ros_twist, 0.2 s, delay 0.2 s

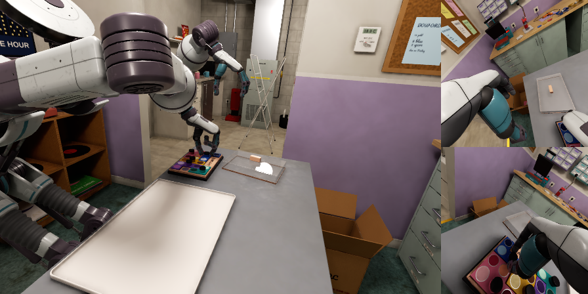R 644 139 47, 1 3 -100, 100 0 1, 12, tips 21 34 153, 24 77 155, 9 56 79. L 720 253 282, 0 0 -100, -100 0 0, 90, tips 22 -3 153, 30 -112 155, 6 -113 154. Camera 718 -738 412, -2 93 -36, 100 5 6

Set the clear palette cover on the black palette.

right_twist: {linear: {x: 0.001, y: -0.007, z: 0.084}, angular: {x: 0.00, y: 0.00, z: 0.00}}
right_gripper: {position: 0.025}
right_thumb: {thumb_x: 0.000, thumb_y: 0.008, thumb_z: 0.005}
right_index: {index_x: 0.000, index_y: 0.000, index_z: 0.000}
right_middle: {middle_x: 0.000, middle_y: -0.009, middle_z: 0.013}
left_twist: {linear: {x: 0.000, y: 0.000, z: 0.000}, angular: {x: 0.00, y: 0.00, z: 0.04}}
left_gripper: {position: 0.056}
left_thumb: {thumb_x: 0.000, thumb_y: -0.036, thumb_z: 0.000}
left_index: {index_x: 0.000, index_y: 0.034, index_z: 0.000}
left_middle: {middle_x: 0.000, middle_y: 0.035, middle_z: 0.000}
